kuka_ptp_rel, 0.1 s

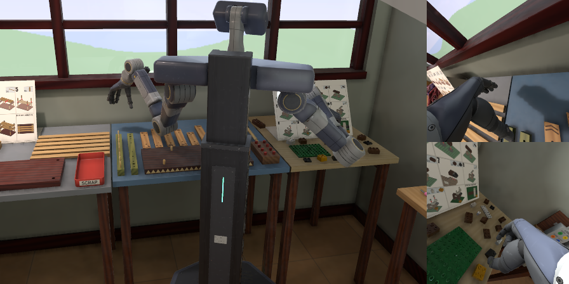R joints 88 51 -82 128 16 -105 69, 385 -400 131, 11 -7 -99, 55 -83 11, 27, tips 15 18 125, 15 75 125, 6 43 74, -10 40 66, -22 39 60. L joints 34 48 16 90 -19 -98 3, 433 580 167, 0 0 -100, -50 -87 0, 96, tips 15 12 123, 21 -106 124, 4 -106 125, -13 -107 122, -28 -104 102. Torso joints 524. Base. Camera -1414 -142 804, 91 13 -39, 16 -99 3

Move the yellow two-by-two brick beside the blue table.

R: PTP_REL {A1 1.49, A2 0.49, A3 -2.27, A4 0.18, A5 1.20, A6 0.10, A7 1.42}
L: PTP_REL {A1 -0.02, A2 -0.12, A3 0.02, A4 0.00, A5 0.02, A6 0.11, A7 0.03}
SET_torso({t1 0.8})
